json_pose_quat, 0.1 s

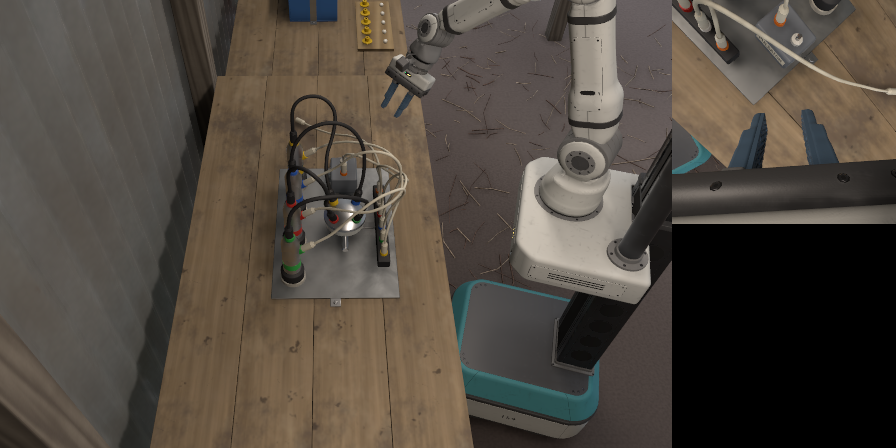R 531 -77 1046, 35 26 -90, 90 -36 24, 32. Base. Camera 332 1122 2057, 18 -61 -77, -96 -28 0
{"arm": {"position": [0.531, -0.077, 1.046], "rotation": [0.007, -0.793, -0.566, -0.223], "gripper": 0.032}, "base": [0.000, 0.000, 0.000]}

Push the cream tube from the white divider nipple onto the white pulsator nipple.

{"arm": {"position": [0.562, -0.089, 1.045], "rotation": [-0.030, -0.754, -0.625, -0.199]}}
